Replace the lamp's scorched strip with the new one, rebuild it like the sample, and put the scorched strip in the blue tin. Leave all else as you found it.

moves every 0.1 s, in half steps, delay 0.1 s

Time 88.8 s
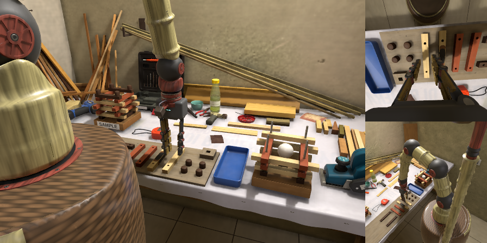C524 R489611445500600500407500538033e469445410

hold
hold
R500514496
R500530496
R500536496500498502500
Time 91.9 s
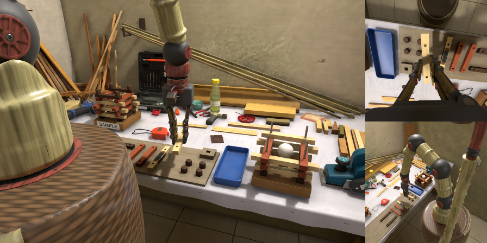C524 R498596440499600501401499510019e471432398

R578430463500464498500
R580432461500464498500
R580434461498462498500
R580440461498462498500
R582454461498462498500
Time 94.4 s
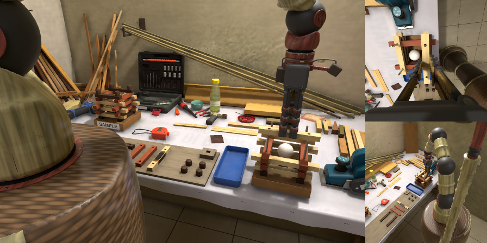C524 R569578408500600500460500409019e501434375

R496506498
R496506498500500500500
hold
hold
hold
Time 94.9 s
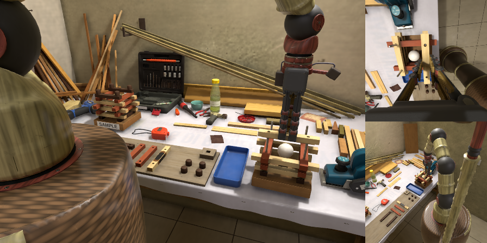C524 R569580408500600500460500408019e502435376

R498508498
R498522498
R498532498
R498534498
R498534498
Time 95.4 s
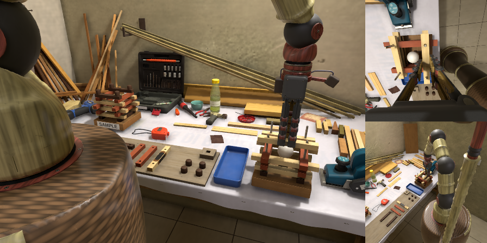C524 R569586408500600500460500408019e504439377

R498530498
R498522498
R498514498
R498506498
hold
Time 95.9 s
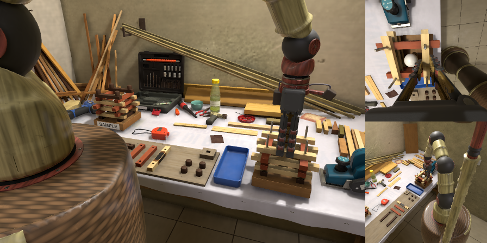C524 R569592408500600500460500408019e507443378

hold
R498498498500500498514
hold
hold
hold
hold
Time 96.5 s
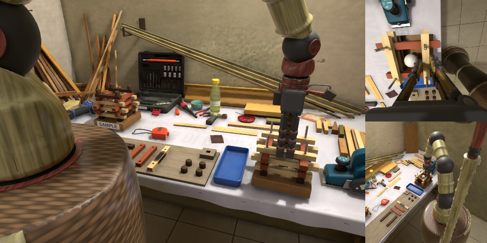C524 R569593408500600500460500408030e507443378

hold
R496490496
R498480496
R498458498
R498432498
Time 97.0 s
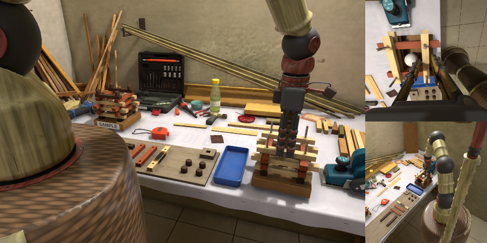C524 R569589408500600500460500408033e505441377

R494420498500502500500
R490424501500506500500
R478446505500514502500
R463470514500524502500
R439490524500530500500
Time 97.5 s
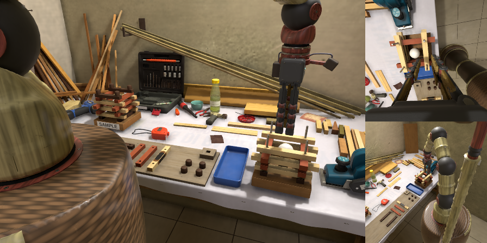C524 R564574409500600500450500413033e497431375

R420496533500534500500
R402498536500534500500
R398496538500534500500
R396500538500534502500
R396508538500534502500
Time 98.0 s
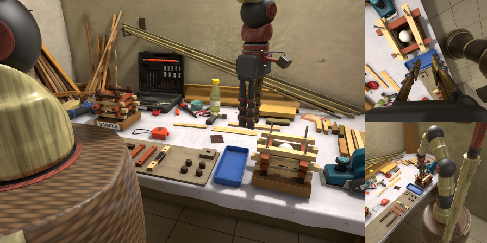C524 R540574420501600499426500433033e484425380

R400518540502534502500
R400530538502534502500
R402536538502534502500
R402538538500532502500
R402538538500532500500
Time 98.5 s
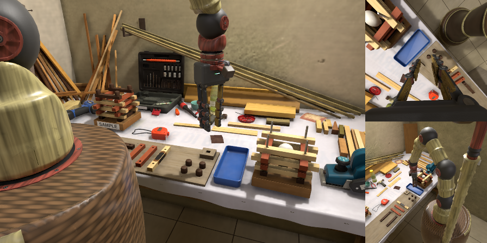C524 R514582431501600499409500459033e474425388

R402540538502532500500
R402542538502532502500e471520552
R402540538502532502500e471524554
R402540540502532502500e465528554
R402540538502532502500e461532552
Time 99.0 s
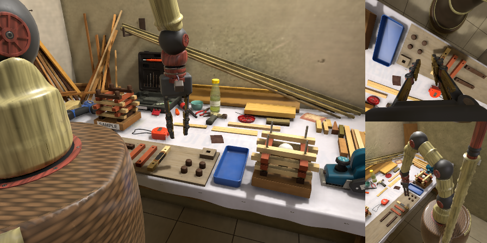C524 R491592440501600499401501485033e467429398

R402540538502532502500e459534553
R402540538502532502500e455534555
R404540538502532502500
R408540540502534502500
R418538533502532502500
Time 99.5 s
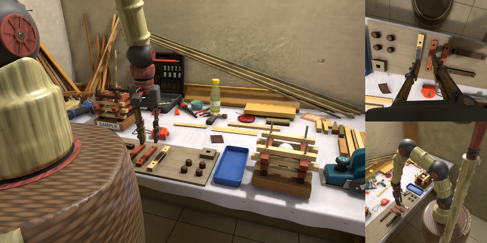C524 R463605452501600499402501518033e452438413

R433532526502528502500
R453522517502522502500
R475512510500514502500
R488504505500506502500
hold
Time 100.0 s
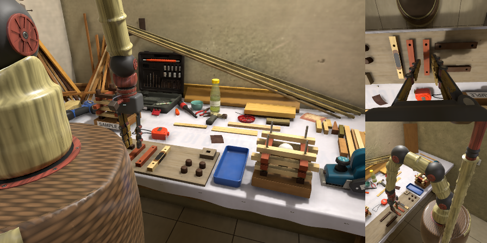C524 R452610457501600499406501535033e445443419

hold
hold
hold
hold
R504496498
hold
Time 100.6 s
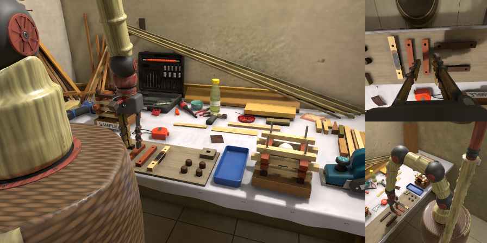C524 R452610457500600499406501534033e445443419

hold
hold
R502516500502502500500
R502534500
R502540498502502500500
